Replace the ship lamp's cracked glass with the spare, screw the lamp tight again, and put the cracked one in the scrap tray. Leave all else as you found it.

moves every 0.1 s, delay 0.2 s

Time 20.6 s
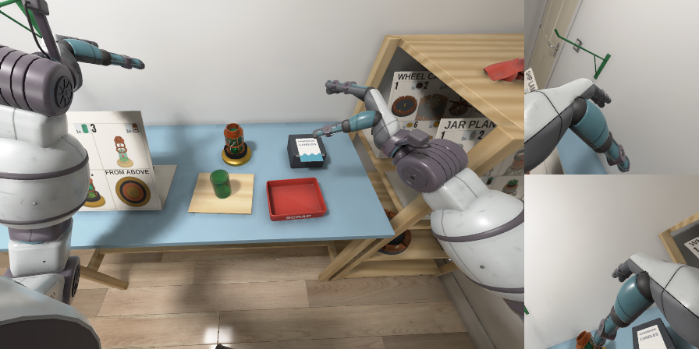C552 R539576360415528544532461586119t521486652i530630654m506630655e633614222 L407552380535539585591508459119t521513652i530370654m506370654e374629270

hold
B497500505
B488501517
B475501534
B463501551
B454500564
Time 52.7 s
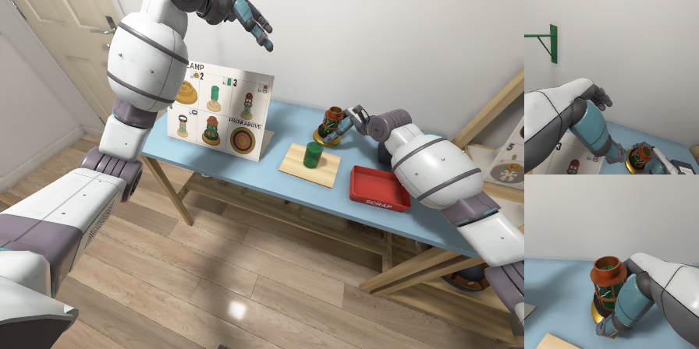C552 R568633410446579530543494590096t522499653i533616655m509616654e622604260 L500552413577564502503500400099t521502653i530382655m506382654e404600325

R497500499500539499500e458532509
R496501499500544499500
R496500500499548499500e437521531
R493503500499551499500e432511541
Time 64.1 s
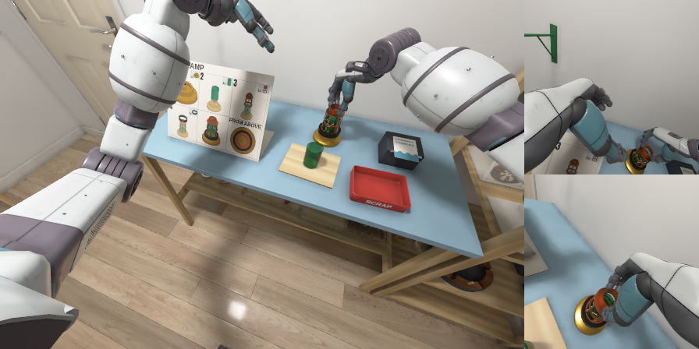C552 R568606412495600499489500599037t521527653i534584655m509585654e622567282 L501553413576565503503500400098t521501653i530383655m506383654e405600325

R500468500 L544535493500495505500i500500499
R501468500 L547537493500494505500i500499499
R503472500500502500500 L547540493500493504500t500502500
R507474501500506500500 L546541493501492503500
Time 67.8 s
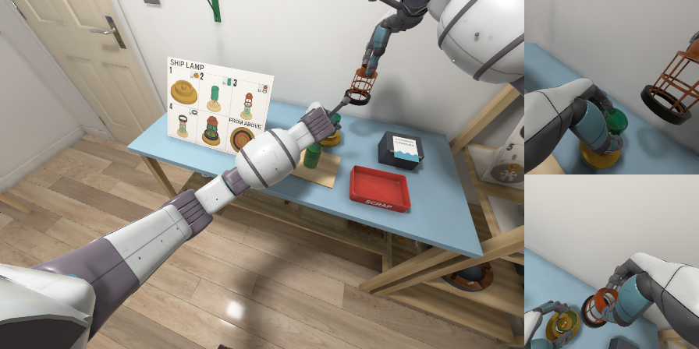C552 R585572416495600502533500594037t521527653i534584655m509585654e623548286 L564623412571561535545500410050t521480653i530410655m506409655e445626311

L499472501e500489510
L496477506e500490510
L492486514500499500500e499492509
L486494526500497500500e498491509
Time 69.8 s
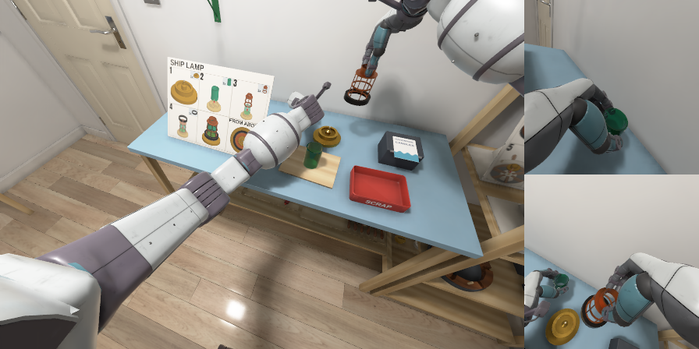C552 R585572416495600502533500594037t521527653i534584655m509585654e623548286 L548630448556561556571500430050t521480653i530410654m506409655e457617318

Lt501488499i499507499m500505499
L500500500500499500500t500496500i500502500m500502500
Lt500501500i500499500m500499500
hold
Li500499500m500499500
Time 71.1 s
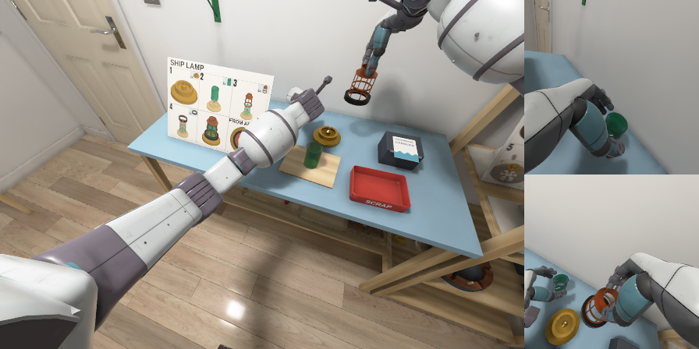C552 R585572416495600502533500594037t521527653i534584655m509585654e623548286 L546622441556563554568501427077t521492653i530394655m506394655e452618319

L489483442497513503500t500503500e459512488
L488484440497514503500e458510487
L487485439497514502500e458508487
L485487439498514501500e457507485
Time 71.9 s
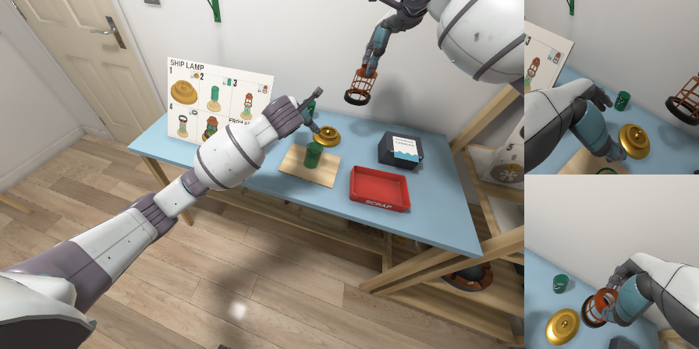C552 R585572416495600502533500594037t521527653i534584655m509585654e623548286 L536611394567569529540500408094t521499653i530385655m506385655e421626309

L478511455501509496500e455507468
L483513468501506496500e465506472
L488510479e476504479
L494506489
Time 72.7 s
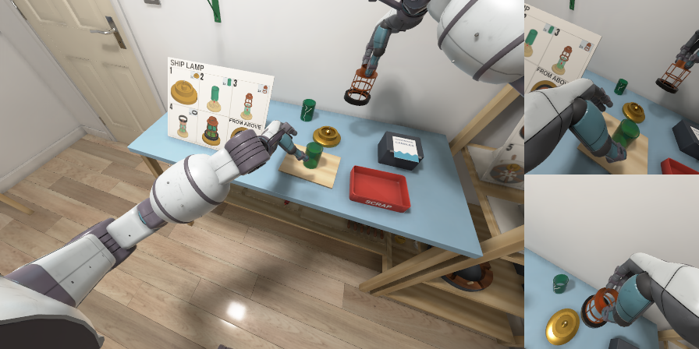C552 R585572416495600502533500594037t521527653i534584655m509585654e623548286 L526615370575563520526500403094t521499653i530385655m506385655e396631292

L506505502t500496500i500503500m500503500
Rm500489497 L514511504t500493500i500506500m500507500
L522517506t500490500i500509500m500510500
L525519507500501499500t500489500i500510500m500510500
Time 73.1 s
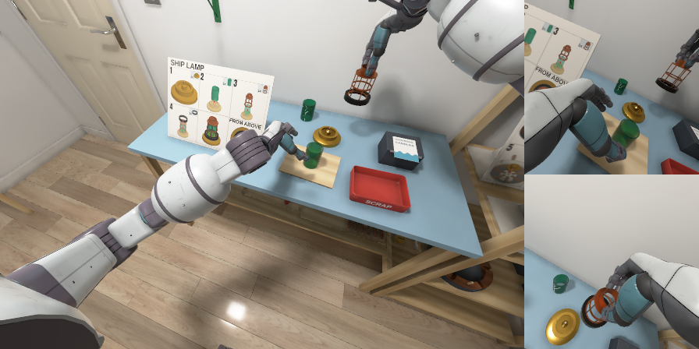C552 R585572416495600502533500594037t521527653i534584655m509585654e623548286 L526616370575563520525500403092t521499653i530386655m506385655e396631292

L526520507t500489500i500511500m500510500e520508502
L524519506500501500500t500490500i500511500m500511500
L519515505t500490500i500511500m500511500
L514511503t500491500i500505500m500506500
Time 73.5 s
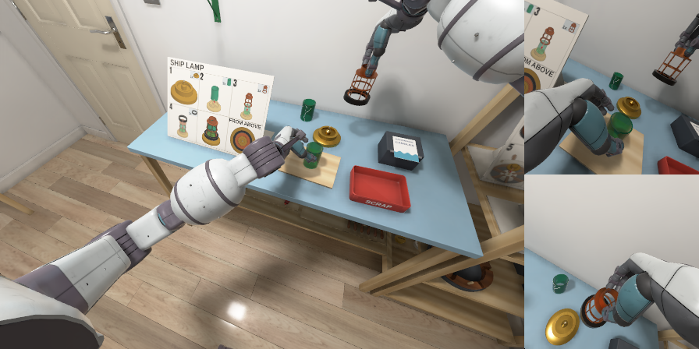C552 R585572416495600502533500594037t521527653i534584655m509586655e623548286 L537624373575563519524500403064t521484653i530400655m506399655e404634292

L507506502t500503500i500501500m500505500
Lt500498499i499504499m500501499
Lt500492499i499508499m500503499
L500501500500499500500t501485498i500510499m500503499
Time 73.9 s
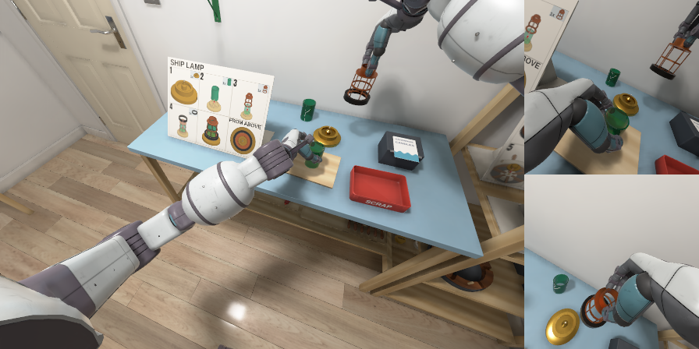C552 R585572416496600502533500594037t521527653i534584655m509586655e623548286 L542628374575563518524500403053t522481654i530406655m506408655e410636293

Li500509499m500503499
Lt500484498i500511498m500506499
hold
hold
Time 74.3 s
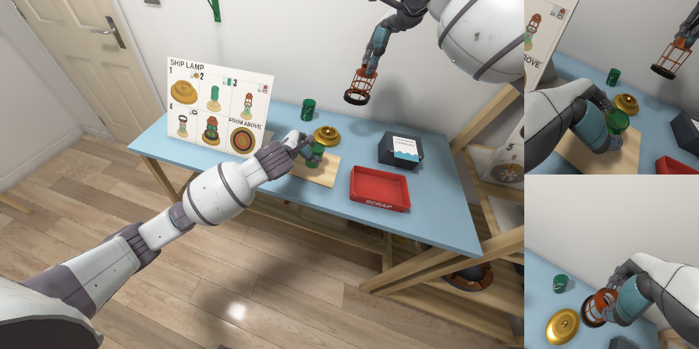C552 R585572416495600502533500594037t521527653i534584655m509586655e623548286 L542628374575563519525500403050t522479653i530408655m506409654e410636292

L501492502
L503483505
L509475514500502501500e511488522
L516474524500503502500e516481531
L522471536500505503500e523474541
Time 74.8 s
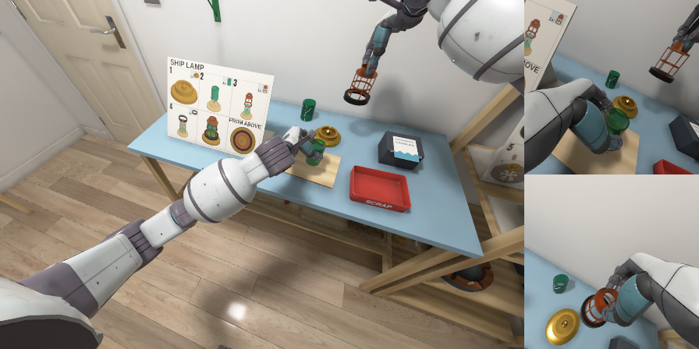C552 R585572416495600502533500594037t521527653i534584655m509586655e623548286 L543624376575563519525500403050t521479653i530408655m506409654e412636294

L525469544499507504500e528469544
L528474550499507505500e532467544
L530481552500506505500e534467539
L530492548500505504500e534473530
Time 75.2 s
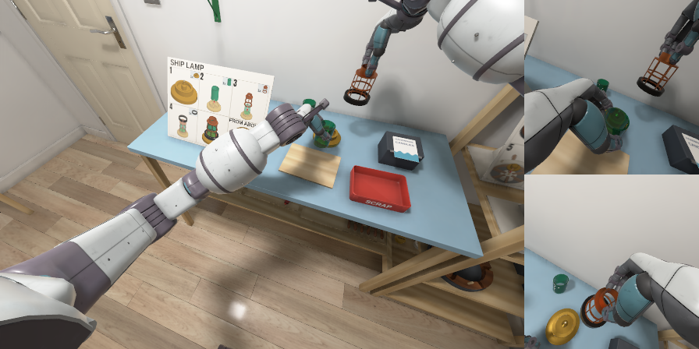C552 R585572416496600502533500594037t521527653i534584655m509586655e623548286 L552613390573567512517500401050t521479653i530408655m506409654e420627308

L526498542500503502500e531479522
L518505530500502501500
L511508518t502484498
L504506508
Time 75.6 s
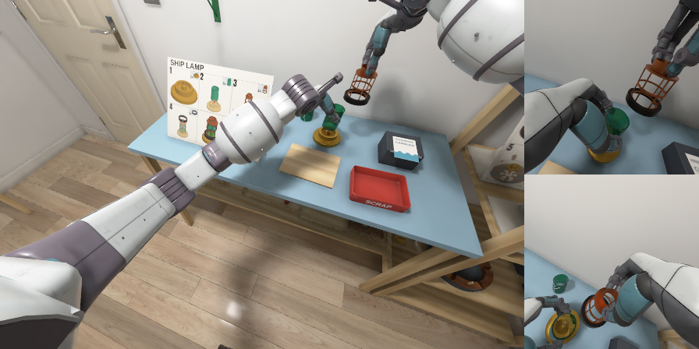C552 R585572416496600502533500594037t521527653i534584655m509586655e623548286 L562610407570571507511500401050t521479653i530408655m506409654e434615321

hold
hold
L500500499
hold
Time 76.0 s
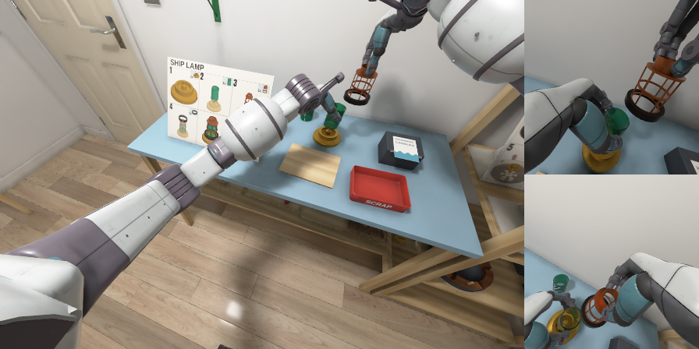C552 R585572416495600502533500594037t521527653i534584655m509586655e623548286 L565612412570571507510500400050t521479653i530408655m506409654e437613323

hold
L500501500
L500503500
L500505501500500501500
L500506501
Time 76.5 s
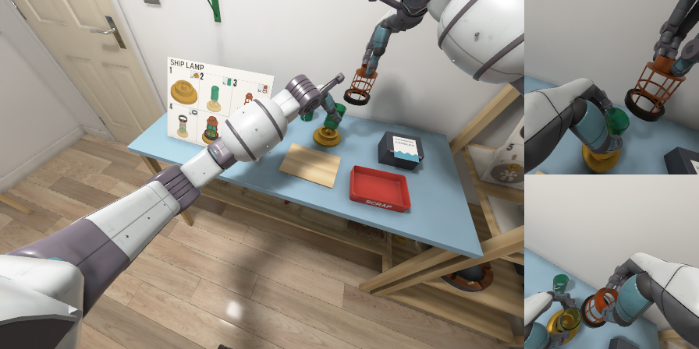C552 R585572416495600502533500594037t521527653i534584655m509586655e623548286 L565613412570571507510500401050t521479653i530408655m506409654e437614323

L500505500
L499505499
L499505500
L499506500
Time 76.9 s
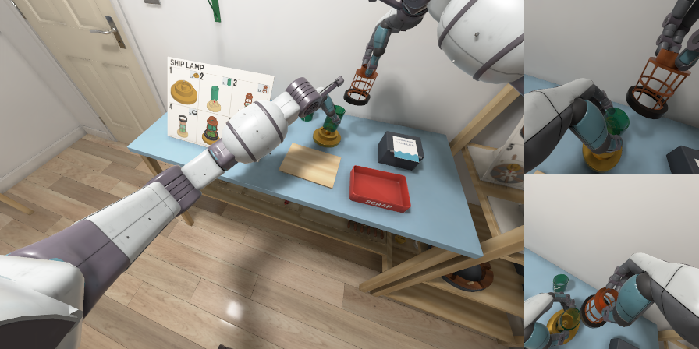C552 R585572416495600502533500594037t521527653i534584655m509586655e623548286 L565615412570571507510500401050t521479653i530408655m506409654e438614322

L500506500499500500500
L500505500
L500505500
L500506499
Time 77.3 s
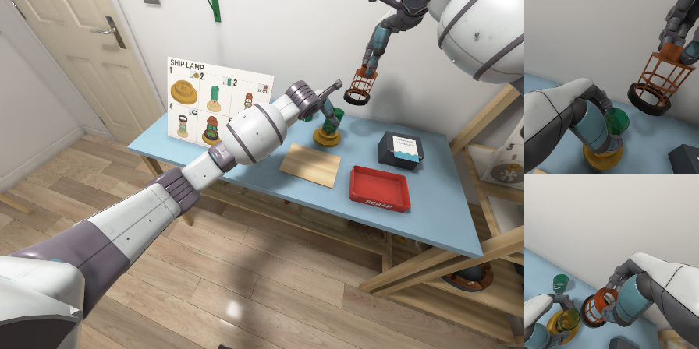C552 R585572416495600502533500594037t521527653i534584655m509586655e623548286 L565618412570571507510499401050t521479653i530408655m506409654e438615321

L500506499
L500505500
L500504500
L501503500
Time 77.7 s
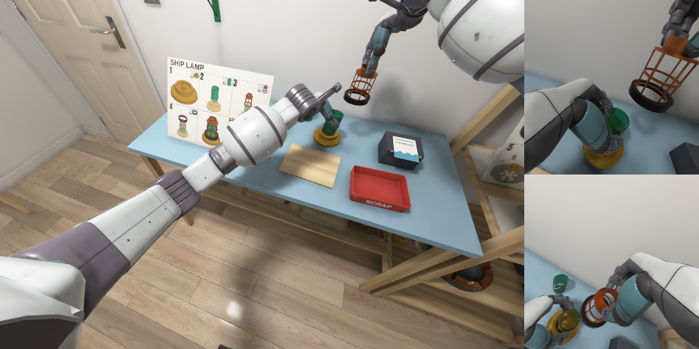C552 R585572416495600502533500594037t521527653i534584655m509586655e623548286 L565620412570571507510499401050t521479653i530408655m506409654e438616321

hold
L502501500
L501501500501500499500
L499502500501500497500
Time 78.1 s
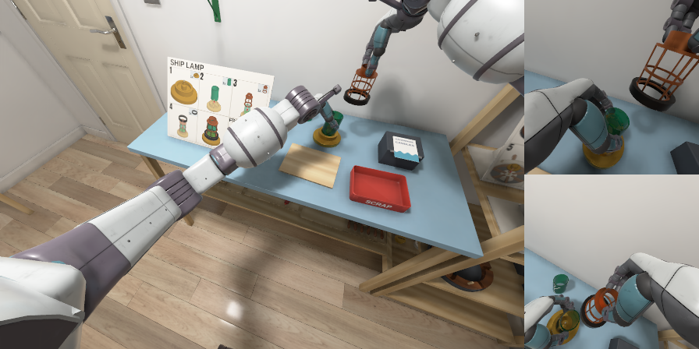C552 R585572416495600502533500594037t521527653i534584655m509586655e623548286 L565621412570571506510499401050t521479653i530408655m506409654e438617320

L496503500501500495500e492505495
L495504500500500494500
L495505499500500494500
L497505499500500495500
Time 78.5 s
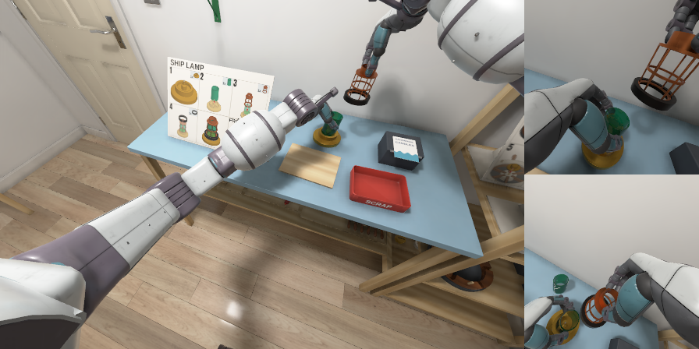C552 R585572416495600502533500594037t521527653i534584655m509586655e623548286 L565622412573568507510500400050t521479653i530408655m506409654e437618319

L498504500501500497500
hold
hold
L500502500
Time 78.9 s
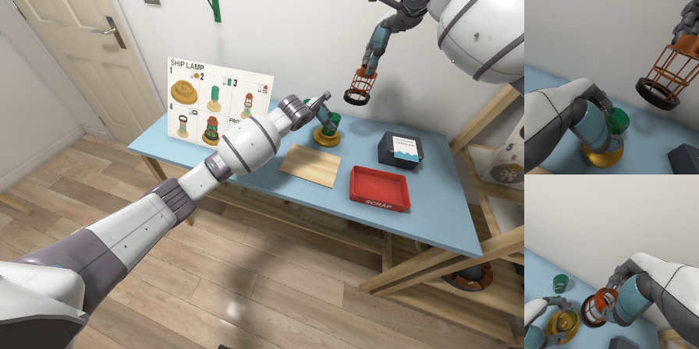C552 R585572416495600502533500594037t521527653i534584655m509586655e623548286 L564623412577564507510500400050t522480653i530408654m506409654e434620317

hold
L500500500500500500500
hold
hold
hold
L500500500
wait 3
L500501500t500485498i499510499m500504500
L500502499500499500500t500493500i500504500m500502500
Lt500501500i501500500m500500499
Li500499500m500499500
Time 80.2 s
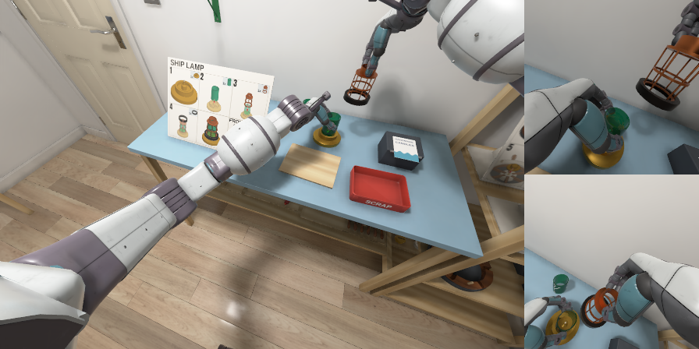C552 R585572416495600502533500594037t521527653i534584655m509586655e623548286 L563623412577564508510500400050t522480653i530408655m506409655e434621317

Rt503526494m499488496 Lm500499500
L500499500t499500500i500499500m500499500
L498491500t500501500i500498500m500498500
R499500499500499501500 L495482500t500505500i500494500m500493500
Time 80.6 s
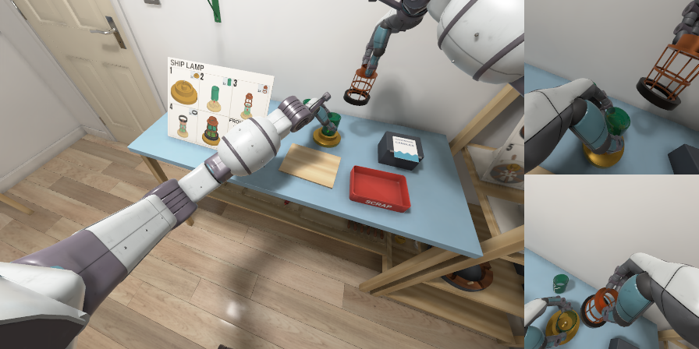C552 R585572416495600502533500594037t521527653i534585655m509586655e623548286 L563624412577564508511500401054t522482653i530407655m506408655e434621316

R494504498500495501500 L490474500500500501500t500508500i500491500m500490500
R488509497500490502500 L486470499499500503500t499509500i500489500m500488500
R481516496501484503500 L479462500499500504500t499510500i500489500m500489500e484481515
R476520494501479503500 L473454502499501504500t500510500i500489500m500489500e479476517
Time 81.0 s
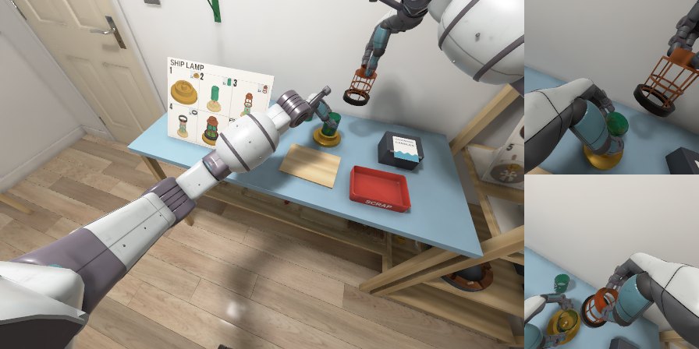C552 R584573416495600501530500595037t521527653i534585655m508586655e623549286 L562618412576564508511500401064t522486653i530401655m506401655e433620317

R473523492501478503500 L467451502500502504500t500508500i499491500m500491500e475474516
R474521493501480503500 L463449501500502503500e474474514
R481518495500485503500 L460451500499502503500e471475512
R489514497500490502500 L459453500499502502500e470476510
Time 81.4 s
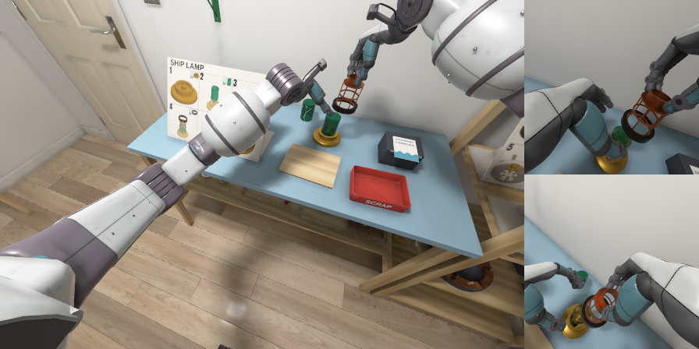C552 R575581414491600501505500600037t521527653i534585655m508586655e624555284 L551601412573568507510500401090t522498654i530387655m506387655e426611323

R495508499 L457455500500503501500e468477507
L455457499500503499500e466480503
L452458500500503498500e465481500
L451460500500502497500e465483497
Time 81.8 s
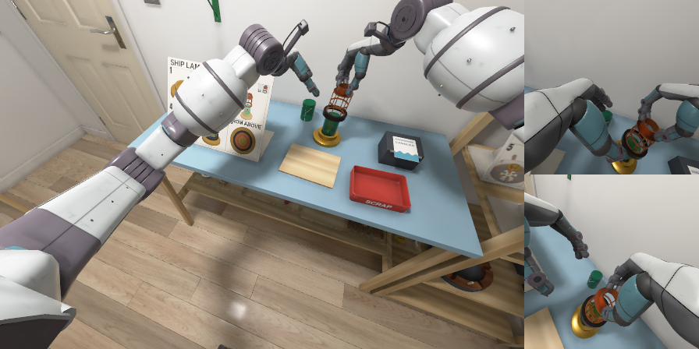C552 R570587412489599499489500599037t521527653i534585655m508586655e624560284 L537584412571570506508500400094t521500653i529385655m506385655e414602327

L450461501500502497500e465483495
L452463502500502496500e467484494
L456466502500502497500
L462471502500502498500
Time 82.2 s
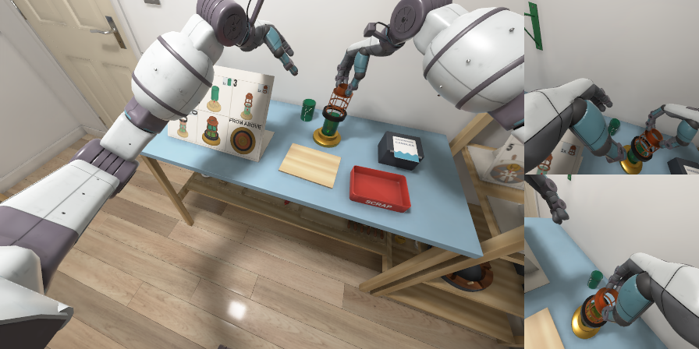C552 R570587412489599499489499599037t521527653i534585655m508586655e624560284 L516565412574567504505500400095t521500653i529385655m506385655e400595327

L471478501500501498500
L480485501
L491493501
L497496501
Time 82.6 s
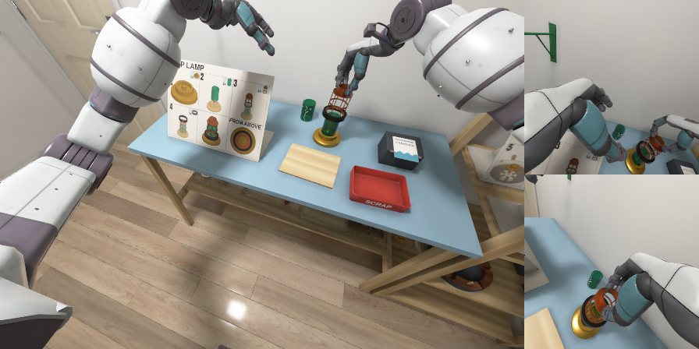C552 R570587412489599499489500599037t521527653i534585655m508586655e624560284 L500553413576564502503501400095t521500653i529385655m506385655e390589325

hold
hold
R500499499
R500500499
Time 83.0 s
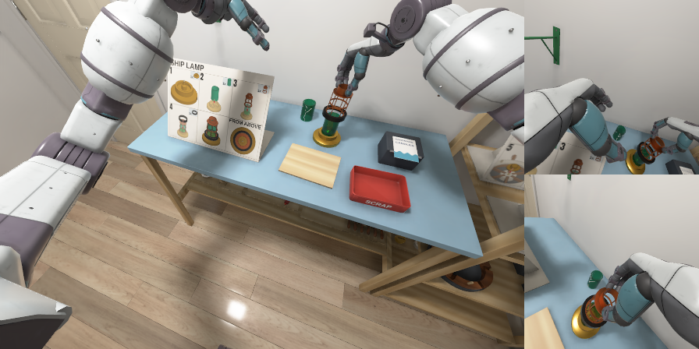C552 R570587412489599499489500599037t521527653i534585655m508586655e623560284 L497551413577564502503500400095t521500653i529385655m506385655e388588325

R501502499
R501503500t502525493
R501504500501500499500
R500504500
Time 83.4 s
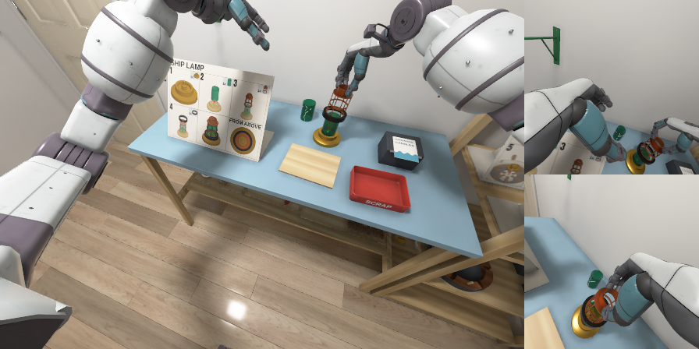C552 R570588412489599499489500599037t521527653i534585655m508586655e624560283 L497551413577564502503500400095t521500653i529385655m506385655e388588325

R499504499
R499503500
R500504500
R500504500
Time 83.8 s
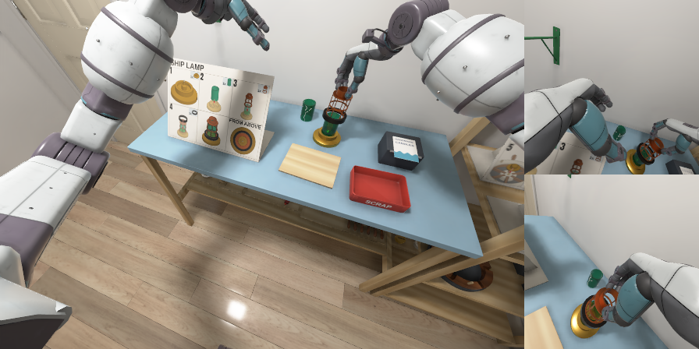C552 R570590412490599500489499599037t521528653i534585655m508586655e624561283 L497551413577564502503500400095t521500653i529385655m506385655e388588325

R499503500
R498502500
R498501499
R498502499
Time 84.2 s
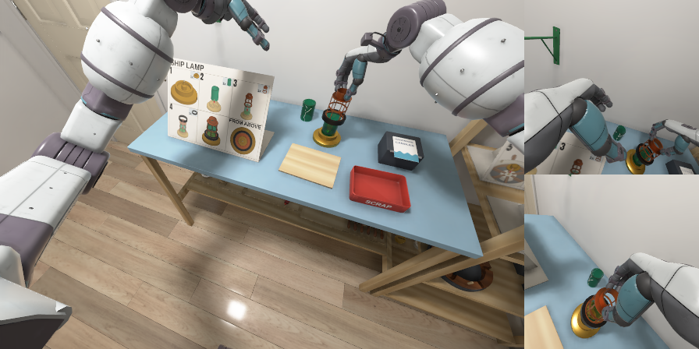C552 R570591412490599500489499599037t521528653i534585655m508586655e624562283 L497551413577564502503500400095t521500653i529385655m506385655e388588325

R498503500500500499500
R498504500500500498500
R497504500500500497500
R497504499500500497500
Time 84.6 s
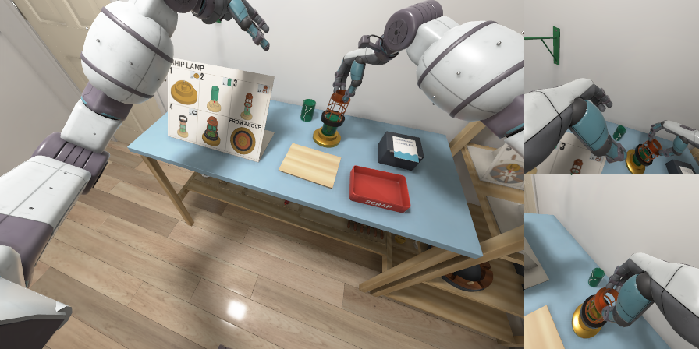C552 R569593412490600500489499599037t521528653i534585655m508586655e624562283 L497551413577564502503500400095t521500653i529385655m506385655e388588325

R497505499500500497500
R498505499500500497500
R499505500
R500505500
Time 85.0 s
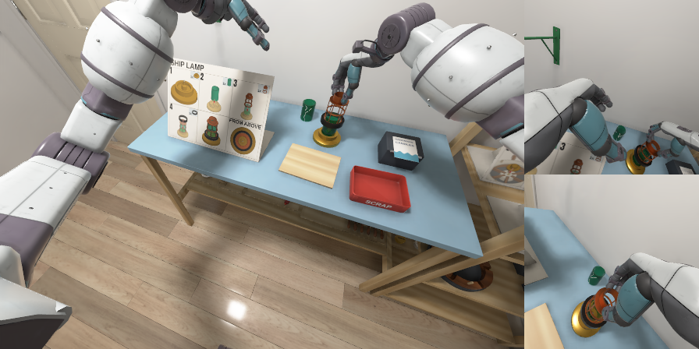C552 R568595412495600500489499599037t521528653i534585655m508586655e623562283 L498551413577564502503500400095t521500653i529385655m506385655e389588325

R500506500
R500506500
R500505500
R500505500
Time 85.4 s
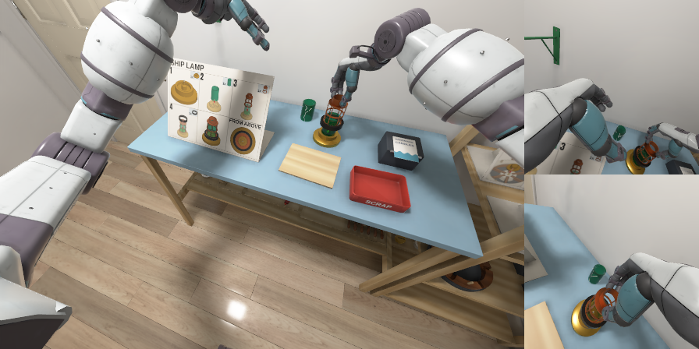C552 R568597412496600500489500599037t521528653i534585655m508586655e623563284 L497551413577564502503500400095t521500653i529385655m506385655e388588325

R500505499
R500506499
R500506500
R500506500e501500499
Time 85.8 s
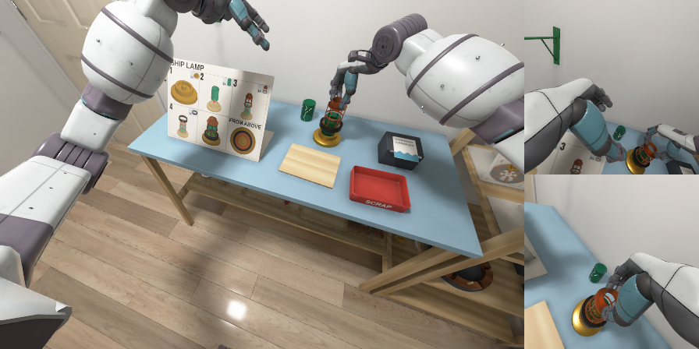C552 R568600412496600500489500599037t521528653i534585655m508586655e622565283 L497551413577564502503500400095t521500653i529385655m506385655e388588325

R500505500
R500505500
R500505500500500501500
R500506499
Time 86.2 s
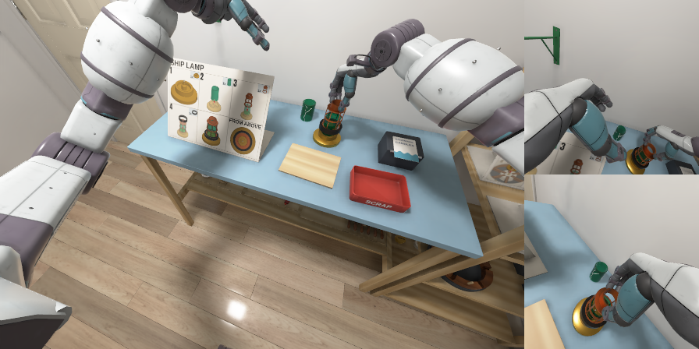C552 R568602412496600500489500599037t521528653i534585655m508586655e623565283 L497551413577564502503500400095t521500653i529385655m506385655e388588325

R501505499
R500505500
R500505500
R499506500
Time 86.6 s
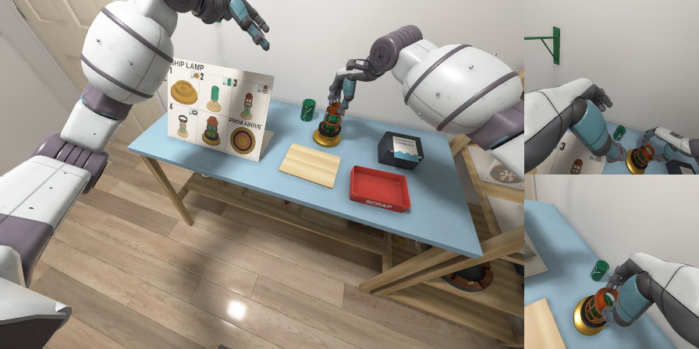C552 R568605412495600500489499599037t521528653i534585655m508586655e623567282 L497551413577564502503500400095t521500653i529385655m506385655e388588325

R500506500
R500505500
R500505500
R500505499
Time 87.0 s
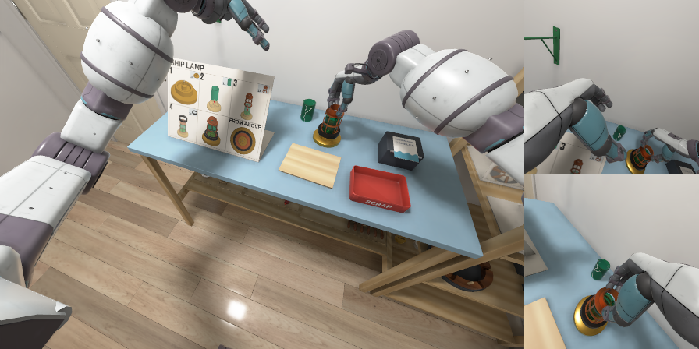C552 R568607412495600500489499599037t521528653i534585655m508586655e622568282 L497551413577564502503500400095t521500653i529385655m506385655e388588325

R500505500t501525494i498486496
R500505500
hold
hold
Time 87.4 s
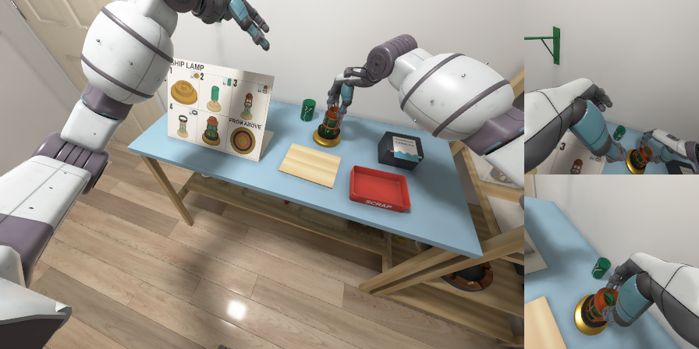C552 R568609412495600500489499599037t521528653i534585655m508586655e622569282 L497551413577564502503500400095t521500653i529385655m506385655e388588325

hold
R501501500t501515497i499492498m500492498
R501499500t500503500i500499500m500499500
R501498500500499501500t500499500i500501500m500501500
R501497500
R501497500499499502500i500501500m500501500 L500500500
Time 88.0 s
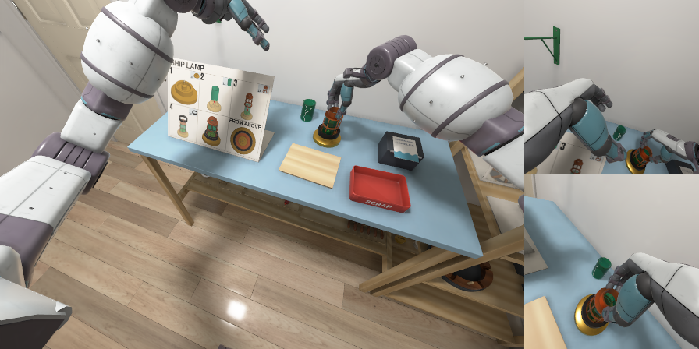C552 R568609412495600500489499599038t520526653i534585655m508586655e622569282 L498551413577564502503500400095t521500653i529385655m506385655e389588325

R500496500499498502500t500500499i500501500m500501500
R500495501499496504500t500497500i500504500m500504500
R501496501498494507500t501493500i499510500m500508500
R502498501498493510500t501490500i500512499m500510499
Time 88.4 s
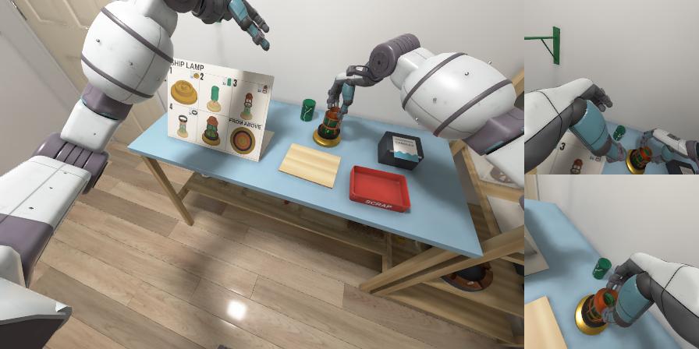C552 R568608412493600499488500599042t520525653i534587655m508588655e622569282 L497551413577564502503500400095t521500653i529385655m506385655e388588325

R503500501497492511500t501490500i500511499m500511499
R503500501497491512500t500490500i500510500m501511500
R502501501496490513500t500490500i500510500m501511500
R502504502496490514500t500490500i500510500m500511500
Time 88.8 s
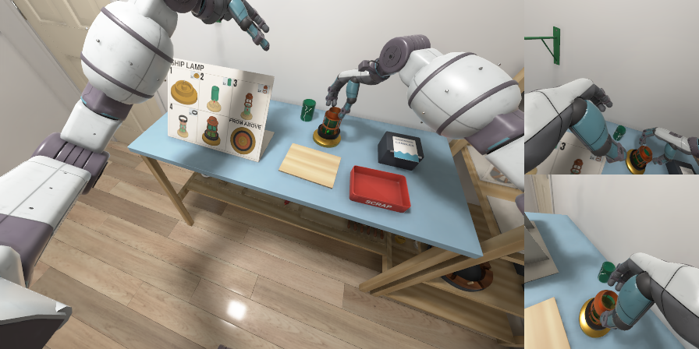C552 R568607412481598495478501598063t521515653i534599654m508598654e622571282 L497551413577564502503500400095t521500653i529385655m506385655e388588325

R504507503496489514500t500490500i500510500m500510500
R506512504496489513500t500494500m500507500
R506517504497490513500i500504500
R506522504497491513500
